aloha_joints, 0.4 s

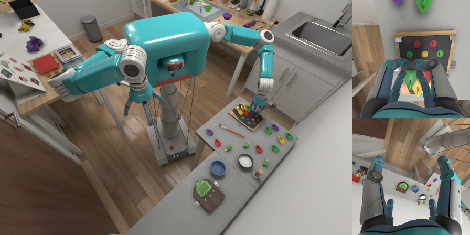R joints 91 60 -49 102 109 -115 -23, 409 -232 438, 0 0 -100, 0 100 0, 126, tips 0 -73 123, 72 0 123, 0 72 123, -72 0 123. L joints 24 77 -44 106 -115 67 8, 403 464 61, 17 6 -98, 88 -46 13, 28, tips 0 16 123, 16 0 123, 0 -26 128, -24 0 127. Torso joints 558. Base. Camera 815 -267 965, -51 21 -83, 37 93 1
[0.425, 1.344, -0.769, 1.847, -2.009, 1.169, 0.139, 0.22, 0.000, 0.016, 0.123, 0.016, 0.000, 0.123, 0.000, -0.026, 0.128, -0.024, 0.000, 0.127, 1.581, 1.055, -0.856, 1.773, 1.903, -2.000, -0.402, 1.00, 0.000, -0.073, 0.123, 0.072, 0.000, 0.123, 0.000, 0.072, 0.123, -0.072, 0.000, 0.123, 0.558, 0.000, 0.000, 0.000]

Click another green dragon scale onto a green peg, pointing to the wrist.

[0.649, 1.176, -0.794, 1.483, -1.918, 1.238, -0.207, 0.15, 0.000, 0.016, 0.123, 0.016, 0.000, 0.123, 0.000, -0.016, 0.124, -0.016, 0.000, 0.123, 1.580, 1.056, -0.856, 1.776, 1.904, -1.999, -0.401, 1.00, 0.000, -0.073, 0.123, 0.072, 0.000, 0.123, 0.000, 0.072, 0.123, -0.072, 0.000, 0.123, 0.559, 0.000, 0.000, 0.000]
